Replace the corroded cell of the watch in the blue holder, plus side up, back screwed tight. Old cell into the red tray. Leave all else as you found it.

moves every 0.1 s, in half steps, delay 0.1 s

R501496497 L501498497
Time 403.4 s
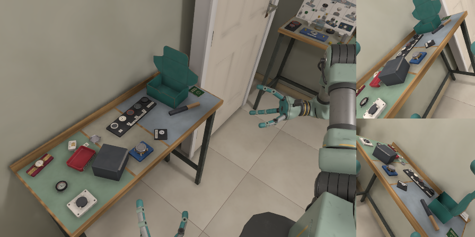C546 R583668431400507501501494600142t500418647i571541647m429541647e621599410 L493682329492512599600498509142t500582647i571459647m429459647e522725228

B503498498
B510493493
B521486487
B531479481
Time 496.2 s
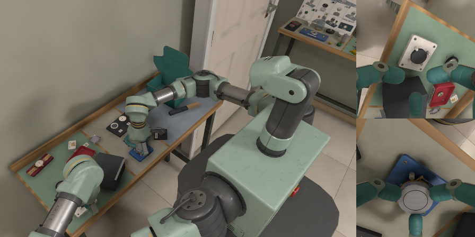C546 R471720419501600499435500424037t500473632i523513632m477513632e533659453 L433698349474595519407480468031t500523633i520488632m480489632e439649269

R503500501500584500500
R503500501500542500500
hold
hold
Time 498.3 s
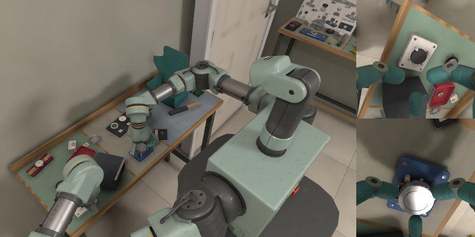C546 R472720419500600501578500438045t500469632i526515632m473515632e531646453 L433698349474595519407480468031t500523633i520488632m480489632e439649269

R503498501500370500500
R503496501500370500500
R504496500500370500500
R504496500500370500500
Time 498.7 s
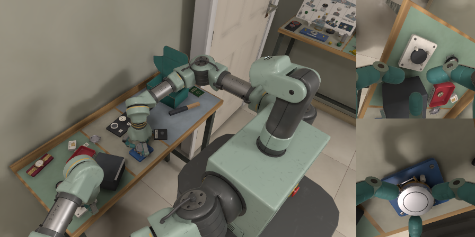C546 R472720419500600501599500515045t500469632i526515632m473515632e530641453 L433698349474595519407480468031t500523633i520488632m480489632e439649269

R503498498500372500500e494484494
R502498499500372500500
R503498501500370500500
R503496501500370500500
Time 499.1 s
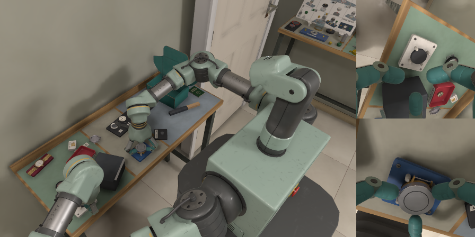C546 R472720419500600501558500582045t500469632i526515632m473515632e529637452 L433698349474595519407480468031t500523633i520488632m480489632e439649269

R503496501500370500500
R503496501500370500500
R503498501500370500500
R503498501500370500500
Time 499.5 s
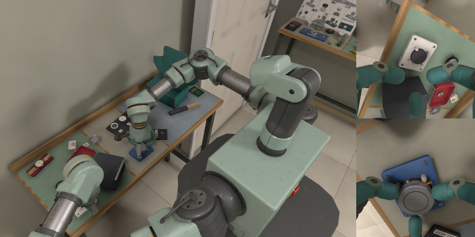C546 R471720419499600500480500598045t500469632i526515632m473515632e529633451 L433698349474595519407480468031t500523633i520488632m480489632e439649269

R503498501500370500500
R503496501500370500500
R503496501500370500500
R503498498500378500500
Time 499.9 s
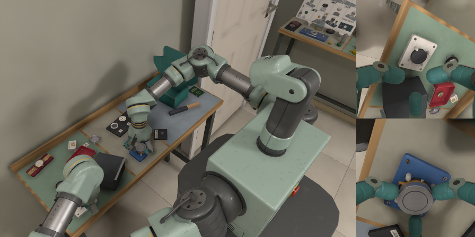C546 R471720419499600500415500553045t500469632i526515632m473515632e528631450 L433698349474595519407480468031t500523633i520488632m480489632e439649269

R504498500500416500500
hold
hold
R503498501500498500500
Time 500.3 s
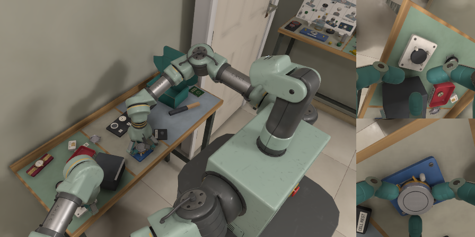C546 R472720419500600499400500508045t500469632i526515632m473515632e527630450 L433698349474595519407480468031t500523633i520488632m480489632e439649269

hold
hold
R503496498t500502500i497498500m503498500 Lt500505500i504498500m496498500
Rt500503500i496498500m504498500 Lt500510502i511493505m489493505
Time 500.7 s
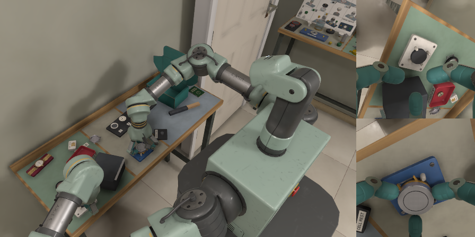C546 R472720419500600499400500508044t500470632i526515632m474515632e527630450 L433698349474595519407480468032t500524633i521488632m479488632e439649269

R502496499500502500500 Lt500514509i514491513m486491513
R502498499500506500500t500505500i496498500m504498500 Lt500523513i521488513m479487513
R503498501500522500500t500501499i499499499m501500499 Lt500526511i523487509m477487509
R504498500500542500500t500503499i496498498m504498498e497514499 Lt500529505i525486503m475486503
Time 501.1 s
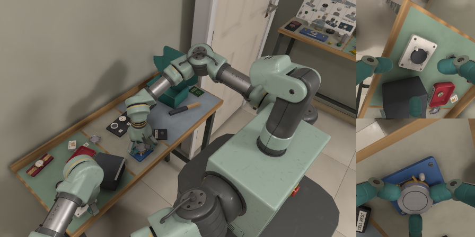C546 R471720419500600499401500510038t500472633i523513633m476514633e527630450 L433698349474595519407480468073t500543644i539478645m461477645e439649269

R504500500500574500500 Lt500529502i526485501m474486501
R503500501500600500500t500503499i495498498m505497498 Lt500525500i521488500m479488500
R503500501500616500500t500503499 Lt500516499
R503500501500622500500
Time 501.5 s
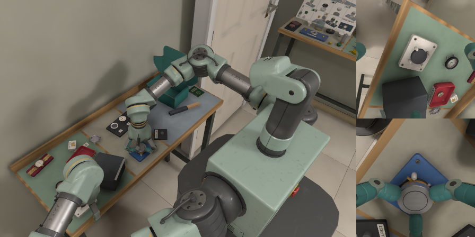C546 R471720419500600500422500562037t500473632i523513632m477514632e528632450 L433698349474595519407480468142t500580647i570460647m430460647e439649269

R503500501500624500500m504497499
R503500501500624500500
R503500501500624500500
R504500500500622500500
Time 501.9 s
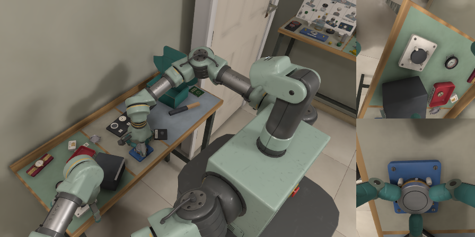C546 R471720419500600500487500599037t500473632i523513632m477514632e528634451 L433698349474595519407480468142t500582647i571459647m429459647e439649269

R504500500500622500500e504526507
R504500500500622500500
R504500500500624500500
R503500498501624502500
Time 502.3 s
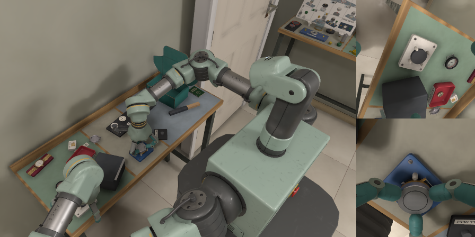C546 R472720419500600500559500581037t500473632i523513632m477514632e529638452 L433698349474595519407480468142t500582647i571459647m429459647e439649269

R502500499501624502500
R502500499500622500500m503496498
R502500499500622500500
R502500499500624500500
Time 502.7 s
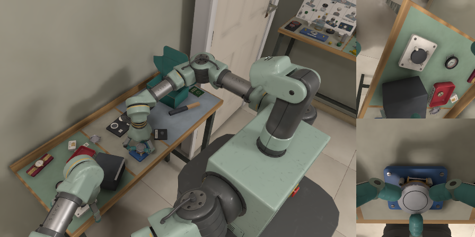C546 R472720419500600500599500517037t500473632i523513632m477514632e530641453 L433698349474595519407480468142t500582647i571459647m429459647e439649269

R502500499500624500500
R502500499500624500500e504536500
R502500499500622500500
R503500498500622500500
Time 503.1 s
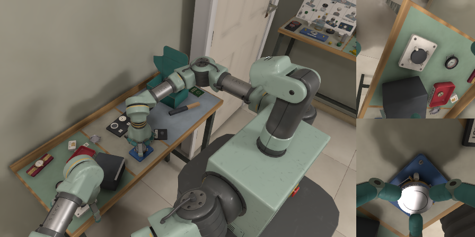C546 R471720419500600500583500444037t500473632i523513632m477514632e531646453 L433698349474595519407480468142t500582647i571459647m429459647e439649269

R504500500500622500500
R504500500500622500500
R503500501500624500500
R503500501500624500500
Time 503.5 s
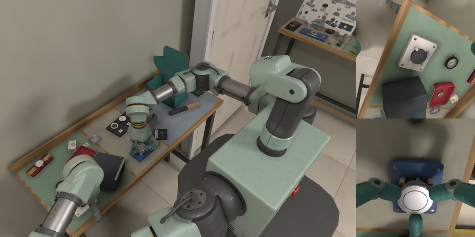C546 R471720419500600500521500402037t500473632i523513632m477513632e532652454 L433698349474595519407480468142t500582647i571459647m429459647e439649269

R503500501500622500500
R503500501500622500500
R503502501500622500500i494501498m503495498
R503502501500624500500
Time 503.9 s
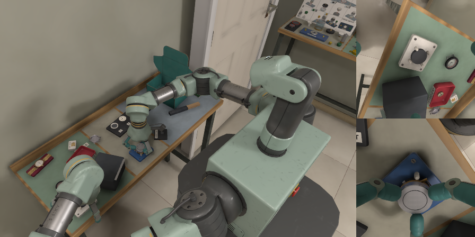C546 R471720419500600500447500415037t500473632i524511632m478515632e533657453 L433698349474595519407480468142t500582647i571459647m429459647e439649269

R503502501500624500500t500504498i493501498m503493498
R504502500500618500500
R504502500500582500500
hold
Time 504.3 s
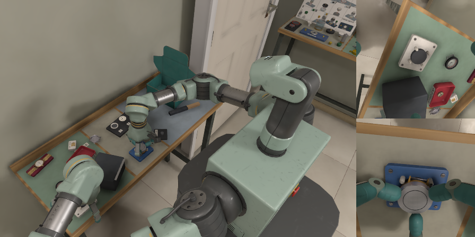C546 R471720419500600500407500464037t500472632i523513632m477514632e534662452 L433698349474595519407480468142t500582647i571459647m429459647e439649269

hold
hold
Rt500503499i496500499m502495499
R506502501499494498500t500501500i499500500m501498500
R506502501499474498500t500499500i501500500m499500500
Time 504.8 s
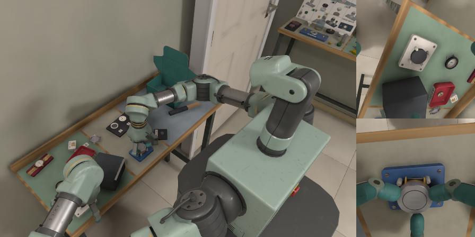C546 R471720419500600500404500473037t500472632i522513632m478515632e534663452 L433698349474595519407480468142t500582647i571459647m429459647e439649269

R506504501502448499500t500497500i502501500m498501500
R503504501502420499500t500497500i503501500m497502500e496486500
R503502501500400500500
R503498501500390500500i502501500
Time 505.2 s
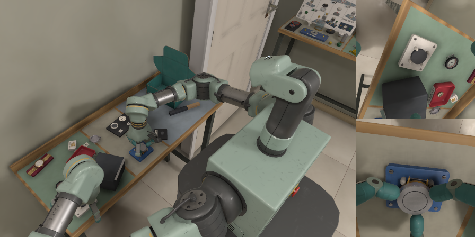C546 R472721419501600500419501442042t500470632i524514632m476516632e533660452 L433698349474595519407480468142t500582647i571459647m429459647e439649269

R503496501500388500500
R503496501500388500500
R503496501500388500500
R503496501500388500500m500499500
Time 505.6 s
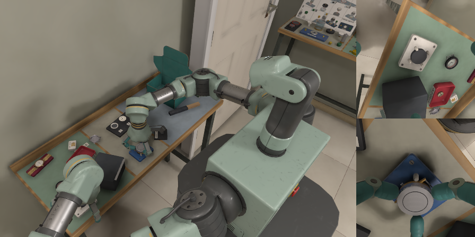C546 R472721419501600500476501403044t500469632i526514632m475517632e533654453 L433698349474595519407480468142t500582647i571459647m429459647e439649269

R503498501500386500500m499499500
R503498498500386500500i501501501m499499501
R503498498500388500500
R503496501500388500500
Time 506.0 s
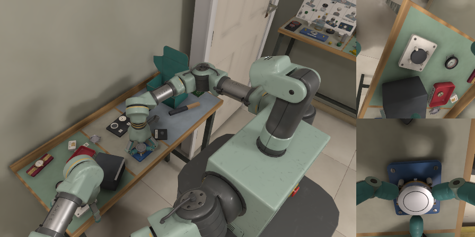C546 R471721419500600501545500411045t500469632i526515632m474516632e531649453 L433698349474595519407480468142t500582647i571459647m429459647e439649269

R503498501500394500500
R503496501498426501500
hold
hold
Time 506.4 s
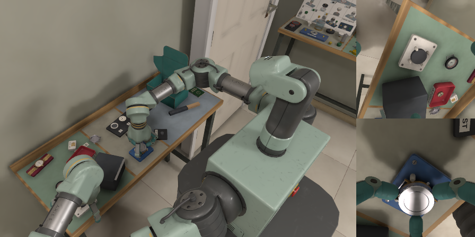C546 R471721419500600500586500450045t500469632i527515633m474516633e531646453 L433698349474595519407480468142t500582647i571459647m429459647e439649269

R503498501
hold
Rt500503501i496498500m504497500
hold
Rt500503500i495497500m504497500
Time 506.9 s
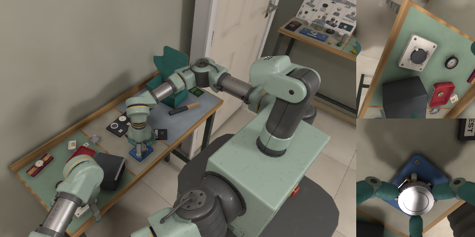C546 R471721419500600500587500451042t500470633i525515633m475515633e531646454 L433698349474595519407480468142t500582647i571459647m429459647e439649269

Ri499499499m501499499
Rt500508497i491495495m509495495
R503498501500508500500t500514493i483490488m518490488
R503498501500520500500t500518490i477487484m523487484
R504500500500540500500m521487485
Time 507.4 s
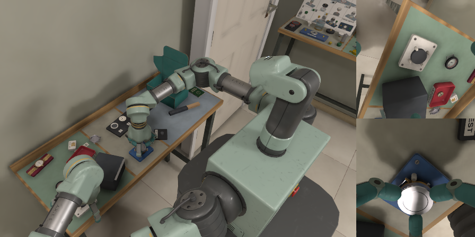C546 R471721419500600500586500448037t500473633i523514632m477513632e531646454 L433698349474595519407480468142t500582647i571459647m429459647e439649269

R504500500500556500500i479487485
R506500501500574500500i477488485
R506502501500582500500i476490484
R506502501499562498500i474493484m517482486
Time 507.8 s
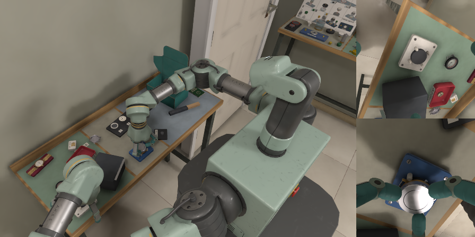C546 R471720419500600500563501422038t500473633i526508632m481518631e532648454 L433698349474595519407480468142t500582647i571459647m429459647e439649269

R506502501499534498500i473496484m515478485
hold
Ri472499484m514475484
hold
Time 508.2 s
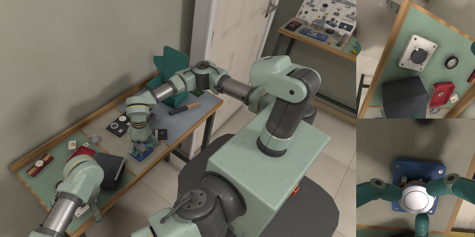C546 R471720419500600500546500411038t500474632i527507632m481520632e532649454 L433698349474595519407480468142t500582647i571459647m429459647e439649269

Ri471499483m515476484
hold
Ri472500483m516476483
hold
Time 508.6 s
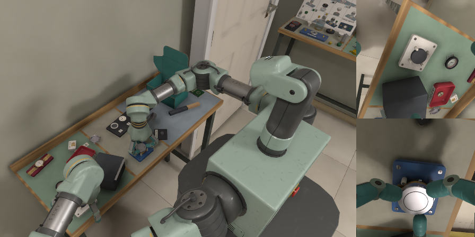C546 R472720419500600500546500411038t500474632i525508632m478519632e532649454 L433698349474595519407480468142t500582647i571459647m429459647e439649269

Ri472501484m516475483
hold
Ri471502484m516474483
hold
Ri471504483m516473482
hold
hold
Ri471505484m515472482
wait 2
Ri471506484m515471482
hold
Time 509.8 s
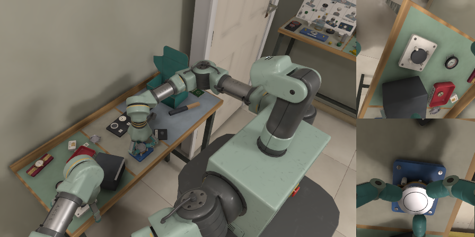C546 R472720419500600500547500412038t500474632i525508632m478518632e532649454 L433698349474595519407480468142t500582647i571459647m429459647e439649269

hold
Rt500515492i477498487m516474482 L502508499499500498500
Rt500507497i490498496m508487494 L502522499498500497500
Rt500499500i500500501m500500501 L503534501495500496500
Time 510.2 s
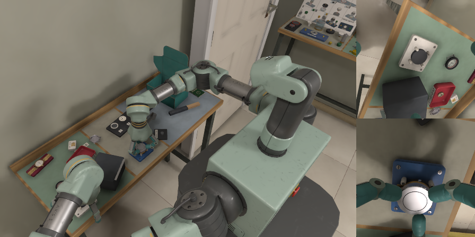C546 R472720419500600500547500412037t500473632i522512632m478518633e532649454 L433699349474595518407481468142t500582647i571459647m429459647e439650269

R502502499t500498500i501501500m498501500 L503538501494500494500
R502494499t500497500i502502500m497502500 L501540502494500494500
R504482500t500495500i504503500m495503501 L500544500496500493500
R508462502501502502500m497502500 L503542501496500493500
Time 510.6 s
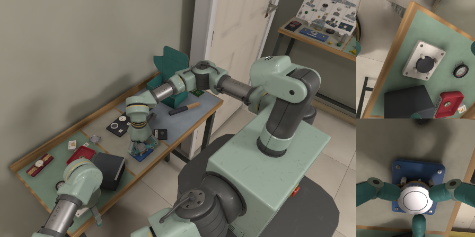C546 R471719419500600500545500411043t500470632i524514632m476519633e532648454 L433707349478596515406484469142t500582647i571459647m429459647e439653271

R518448505502500503500i503502501m497499500e511478514 L504538500497500495500
R540442518504500507500i502502501m498497500e533472534 L507528507498500497500
R563448529506500510500t500500501 L506522513498500497500
R584454544510502515500m499498500 L507512519
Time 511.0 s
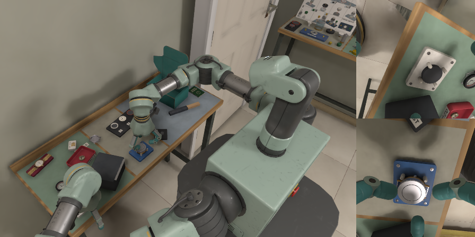C546 R477710422497600503545504411048t500468632i527516633m473517633e537643459 L433714350481597513406486469142t500582647i571459647m429459647e439657273

R595460549511500517500i501500500 L506502520
R601464552512500519500 L506498517
R603466551512500519500 L507496515
R600468550512500519500 L507498515502500499500
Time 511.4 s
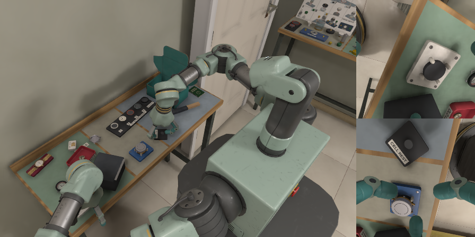C546 R494704431485598510543515411048t500468633i528516633m472517633e556639471 L434715353482597513406487469142t500582647i571459647m431460648e438658276

R597470548511500517500 L506498517m498499499
R587474544510500515500 L507500522m496497498
R574478538509500514500 L507500526500500500500m493496497
R547484525 L508502528m490494496
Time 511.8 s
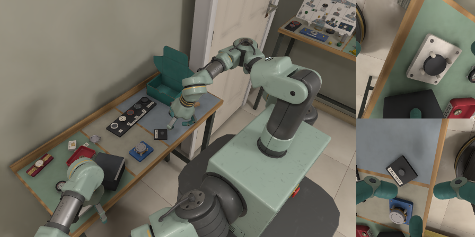C546 R510699439474595516541526413048t500468633i528516633m472517633e575636478 L435714356482597515406488469141t500582647i571459647m438465650e437659278

R522492512 L508504531m486491494
L508504531499500498500m483489492
L508504531m479486491
L509504530m475485489
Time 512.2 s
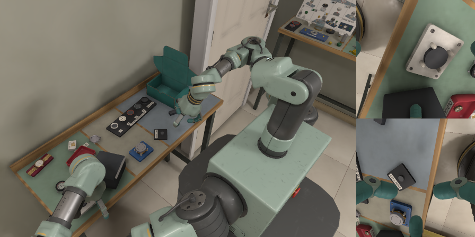C546 R512698440473595517541527413048t500468633i528516633m472517633e579636479 L435714359483597515406488469137t500582647i571459647m444468651e436660282

L511504529m472483487
L510502527m471482485
L511502524m469481484
Lm469480482
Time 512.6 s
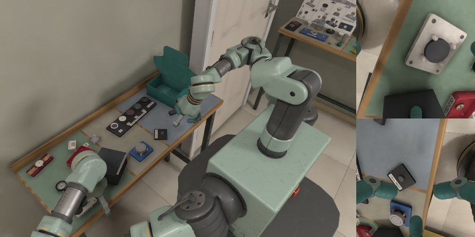C546 R512698441474595517541527413048t500468633i528516633m472517633e579636479 L436715363483598515406489469142t500582647i571459647m433462649e435662286

Lm474484483
L506492506
Lm483491487
Lm486492489
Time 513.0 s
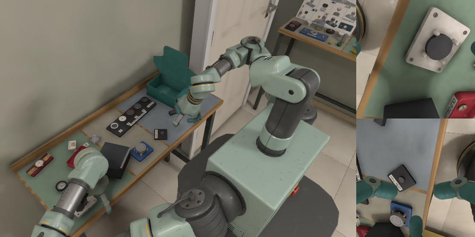C546 R512698441474595517541527413048t500468633i528516633m472517633e579635479 L436716364483598513406488469142t500582647i571459647m422454643e435662287

Lm490495492
L502492499m493497495
L500488488m495498497
L498478475503500501500m497499498
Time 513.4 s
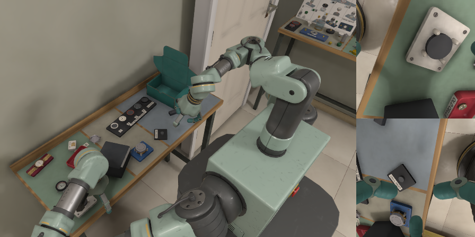C546 R512698441474595517541527413048t500468633i528516633m472517633e579635479 L436715364483598514406488469142t500582647i571459647m418452640e435662287

L497466466502500503500m501501501
L496454467504500507500m510506507
L496440472506500510500m512507508
L499434479507500512500m511506506
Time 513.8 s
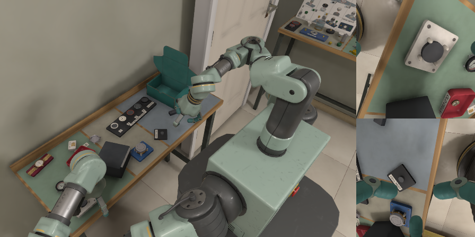C546 R512698441473595517541527413048t500468633i528516633m472517633e579635479 L435708358480597516406486469142t500582647i571459647m422455643e436657279

L499434484507500512500
L500448488505500508500
Lm501501501
hold
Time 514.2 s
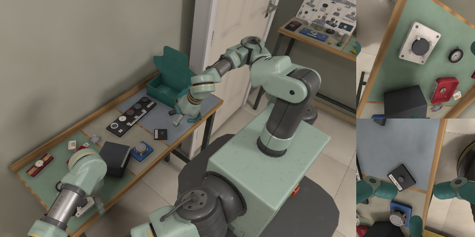C546 R512698441473595517541527413048t500468633i528516633m472517633e579635479 L434698356474595520407481468142t500582647i571459647m429459646e436652276

L502496499
hold
R503498501
hold
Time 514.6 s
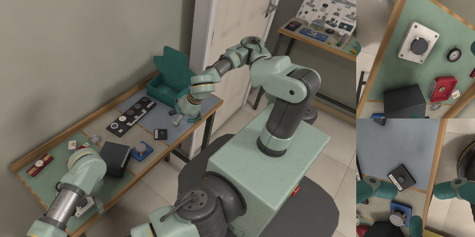C546 R512698441474595517541527413048t500468633i528516633m472517633e579635479 L434698356474595520407482468142t500582647i571459647m429459647e436651276

hold
hold
hold
hold
